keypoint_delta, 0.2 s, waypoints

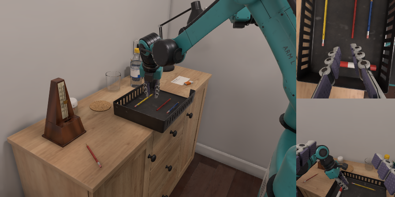R 208 117 920, -99 7 14, 15 29 94, 116. L 44 449 913, 9 92 38, 97 0 -24, 23. Camera 562, 3 46 89, 100 -6 0

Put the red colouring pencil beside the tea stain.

R500500500500500500500500500 L531508554510499491514499503
